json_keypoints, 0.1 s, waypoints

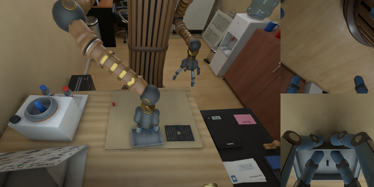R 706 -54 815, 0 0 -100, 63 77 0, 28, tips 0 -24 179, 23 0 179, 0 24 179, -23 0 179. L 201 323 751, 0 11 -99, 20 -97 -10, 195, tips 0 110 179, 110 0 179, 0 -110 179, -110 0 179. Base. Camera 1036 -111 1492, -65 4 -76, 1 100 4
{"right": {"points": [706.4, -53.8, 934.6, 691.4, -71.9, 814.6, 721.5, -35.1, 814.7], "thumb": [0.0, -23.7, 179.0], "index": [22.9, -0.4, 179.3], "middle": [0.3, 23.5, 179.2], "ring": [-23.4, -0.3, 178.9]}, "left": {"points": [200.8, 310.8, 870.6, 222.4, 218.5, 740.2, 178.6, 428.2, 762.4], "thumb": [0.0, 109.8, 178.8], "index": [109.8, 0.0, 178.8], "middle": [0.0, -109.8, 178.8], "ring": [-109.8, 0.0, 178.8]}, "base": [0.0, 0.0, 0.000]}

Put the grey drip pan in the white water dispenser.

{"right": {"points": [706.9, -53.8, 934.2, 697.1, -65.6, 814.1, 716.8, -41.5, 814.2], "thumb": [0.0, -14.9, 179.0], "index": [12.7, -0.4, 179.5], "middle": [0.3, 14.0, 179.4], "ring": [-15.0, -0.3, 179.0]}, "left": {"points": [201.0, 310.3, 870.9, 222.6, 218.2, 740.3, 178.7, 427.9, 762.8]}, "base": [-0.3, -0.4, 0.000]}
